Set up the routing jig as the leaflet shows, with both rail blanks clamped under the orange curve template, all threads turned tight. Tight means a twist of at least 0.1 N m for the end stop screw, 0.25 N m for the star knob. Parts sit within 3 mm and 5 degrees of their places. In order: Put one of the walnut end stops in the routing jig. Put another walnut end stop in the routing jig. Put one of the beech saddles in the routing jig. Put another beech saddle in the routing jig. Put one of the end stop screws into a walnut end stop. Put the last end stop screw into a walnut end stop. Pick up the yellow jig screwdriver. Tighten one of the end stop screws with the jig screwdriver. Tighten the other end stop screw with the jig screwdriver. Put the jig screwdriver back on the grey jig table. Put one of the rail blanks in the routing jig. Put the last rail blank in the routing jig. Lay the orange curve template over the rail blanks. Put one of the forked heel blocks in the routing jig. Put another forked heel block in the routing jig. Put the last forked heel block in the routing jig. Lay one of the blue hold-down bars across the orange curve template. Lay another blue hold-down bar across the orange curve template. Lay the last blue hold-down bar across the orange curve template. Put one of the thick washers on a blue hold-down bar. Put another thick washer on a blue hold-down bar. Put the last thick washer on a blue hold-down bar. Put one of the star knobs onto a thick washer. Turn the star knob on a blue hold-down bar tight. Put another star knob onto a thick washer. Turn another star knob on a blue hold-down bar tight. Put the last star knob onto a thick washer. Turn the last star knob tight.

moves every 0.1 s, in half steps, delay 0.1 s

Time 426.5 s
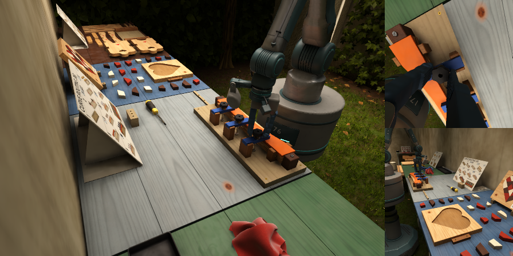C536 R558631417500600500407500536035e594486452

hold
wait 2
R502498502500500500510
R500498502500492500500
R495498495502450500500
R492498488502404500500
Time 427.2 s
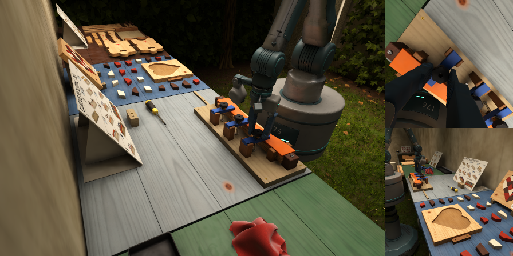C536 R559631418500600500418501557035e594486453

R494498480500378500500
R500498480500372500500
R506498479500372500500
R512498480500372500500
R514498482498372500500
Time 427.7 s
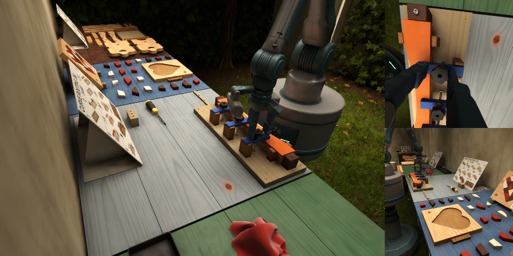C536 R558632414500600501403500474045e593487450

R519496487498372500500
R520498492500374500500
R523498496500374500500
R524498501500372498500
R523496506500372498500
